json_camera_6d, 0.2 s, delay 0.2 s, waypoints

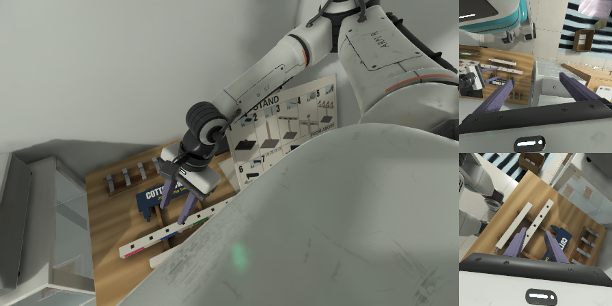R -138 143 481, -38 76 53, -78 -57 26, 50. L -307 89 72, 0 65 76, -70 55 -46, 128. Base. Head -46 50. Camera 574, 0 -65 -76
{"right": {"position": [-0.138, 0.143, 0.481], "rotation": [-0.495, 0.313, -0.811, -0.781, -0.569, 0.257], "gripper": 0.050}, "left": {"position": [-0.307, 0.089, 0.072], "rotation": [0.716, 0.533, -0.452, -0.698, 0.546, -0.462], "gripper": 0.128}, "base": [0.000, 0.000, 0.000], "head": [-0.797, 0.867]}

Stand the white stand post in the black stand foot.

{"right": {"position": [-0.124, 0.183, 0.477], "rotation": [-0.661, 0.082, -0.746, -0.594, -0.664, 0.453], "gripper": 0.050}, "left": {"position": [-0.307, 0.088, 0.072], "rotation": [0.716, 0.533, -0.452, -0.699, 0.546, -0.462], "gripper": 0.128}, "base": [0.000, 0.000, 0.001], "head": [-0.792, 0.865]}
